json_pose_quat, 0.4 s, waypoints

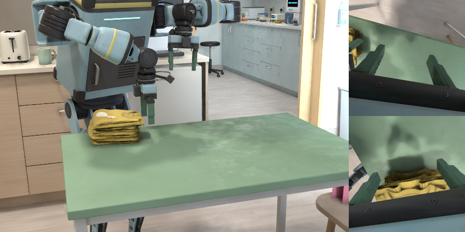R 468 -115 69, 1 -1 -100, 92 -39 1, 107. L 403 101 212, 5 -11 -99, 38 92 -8, 80. Base. Camera 1691 -952 469, -76 59 -26, 62 78 -2
{"right": {"position": [0.468, -0.115, 0.069], "rotation": [0.008, 0.833, 0.554, 0.001], "gripper": 0.107}, "left": {"position": [0.403, 0.101, 0.212], "rotation": [0.035, 0.192, 0.980, -0.048], "gripper": 0.080}, "base": [0.000, 0.000, 0.000]}

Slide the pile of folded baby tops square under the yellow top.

{"right": {"position": [0.464, -0.127, 0.069]}, "left": {"position": [0.404, 0.100, 0.212], "rotation": [0.036, 0.192, 0.979, -0.054]}}
